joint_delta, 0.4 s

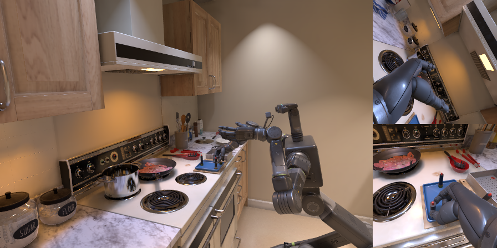R joints 120 3 -93 95 -120 82 -42, 540 139 74, 28 51 -81, 87 -50 -1, 2, tips 12 35 123, 16 58 125, 7 45 63, -10 43 56, -22 42 51. L joints 39 75 38 136 61 -78 138, 395 373 355, 83 -53 17, -55 -83 11, 96, tips 15 12 123, 21 -106 124, 4 -106 125, -13 -107 122, -28 -104 102. Torso joints 172. Base. Camera 117 1536 567, 40 -90 -16, -91 -40 -4

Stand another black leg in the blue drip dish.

R497498497500495499504498t507532485i507466481m500500500r500500500l500500500 B500500500
